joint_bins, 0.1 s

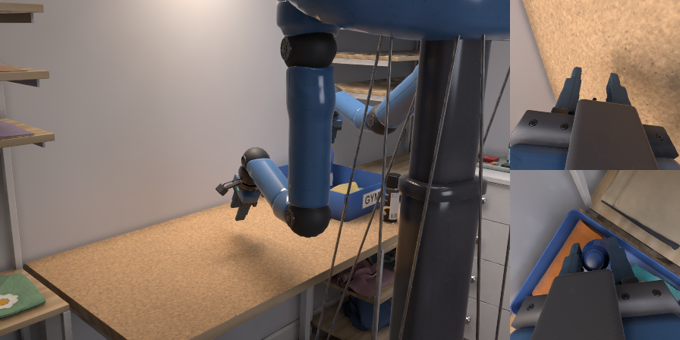R joints 5 47 56 -13 -70 23, 800 -324 208, 51 -26 -82, -46 -89 0, 39. L joints -4 -10 117 -1 -72 -88, 491 192 84, 56 -1 -83, -83 4 -56, 39. Torso joints 676. Base. Camera -892 813 615, 87 -42 -26, -44 -90 1

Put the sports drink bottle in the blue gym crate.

128 128 127 128 129 128 81 128 128 128 128 128 128 104 128 128 128 128
